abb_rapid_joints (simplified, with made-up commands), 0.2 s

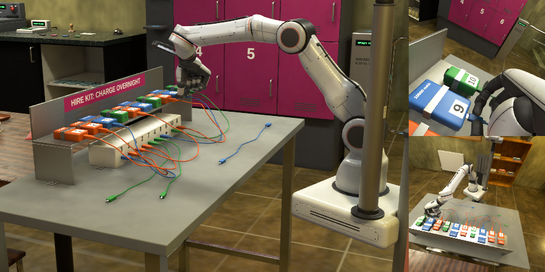R joints -16 34 66 -63 82 74, 796 73 944, 19 6 -98, 38 -93 2, 0, tips 23 53 153, 30 80 157, 9 64 89, -14 62 79, -31 60 72. Torso joints 360. Base. Camera -798 1453 1401, 70 -66 -28, -68 -73 0
MoveAbsJ [-15.7,33.8,65.6,-63.0,82.3,74.3], v10, fine, tool0;
g_MoveTo 0.0;
Set_thumb [22.8,53.0,153.4];
Set_index [30.3,80.1,156.8];
Set_middle [9.0,64.0,89.2];
Set_ring [-14.2,61.6,78.9];
Set_little [-31.3,59.6,71.8];
Set_torso [359.9];
Set_base [0.0,0.0,0.0];

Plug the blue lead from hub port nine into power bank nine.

MoveAbsJ [-15.8,34.2,65.1,-63.0,82.6,73.9], v20, fine, tool0;
g_MoveTo 0.1;
Set_thumb [29.4,75.9,140.4];
Set_index [31.4,56.7,140.7];
Set_middle [8.9,64.0,88.4];
Set_ring [-14.5,62.4,77.9];
Set_little [-30.7,59.5,71.8];
Set_base [0.2,0.1,0.0];
